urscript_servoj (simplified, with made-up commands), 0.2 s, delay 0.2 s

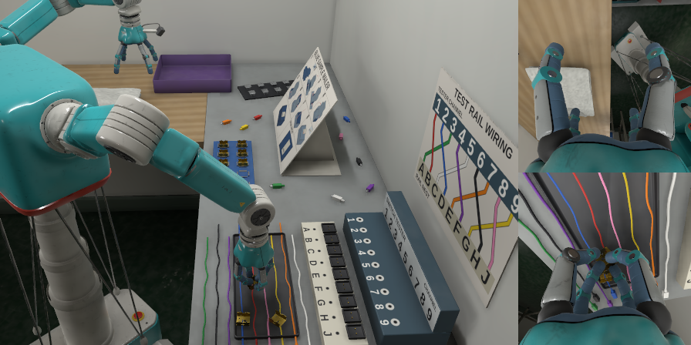R joints 42 125 -94 105 119 -43 84, 166 -669 57, 0 0 -100, -32 -95 0, 22, tips 0 -17 123, 11 0 120, 0 18 123, -8 0 120. L joints 101 43 -68 99 -72 98 -11, 409 88 276, 0 0 -100, 0 -100 0, 126, tips 0 73 123, 73 0 123, 0 -73 123, -73 0 123. Torso joints 490. Base. Camera -362 -1168 870, 60 55 -58, 69 -73 2
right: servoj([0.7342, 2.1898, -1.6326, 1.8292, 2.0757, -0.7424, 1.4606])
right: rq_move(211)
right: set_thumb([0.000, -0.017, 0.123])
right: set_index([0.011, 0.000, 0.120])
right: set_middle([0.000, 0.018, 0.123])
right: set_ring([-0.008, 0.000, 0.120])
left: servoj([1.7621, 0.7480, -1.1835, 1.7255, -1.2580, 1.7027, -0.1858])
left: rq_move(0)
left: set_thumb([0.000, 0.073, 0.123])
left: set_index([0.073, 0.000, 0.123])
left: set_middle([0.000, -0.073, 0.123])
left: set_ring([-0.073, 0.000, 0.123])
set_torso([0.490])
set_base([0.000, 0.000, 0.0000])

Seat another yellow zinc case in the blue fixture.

right: servoj([0.7732, 2.0754, -1.4144, 2.0105, 1.8018, -0.8774, 1.3085])
right: rq_move(241)
right: set_thumb([0.000, -0.011, 0.120])
right: set_middle([0.000, 0.010, 0.119])
set_base([0.000, 0.000, 0.0001])
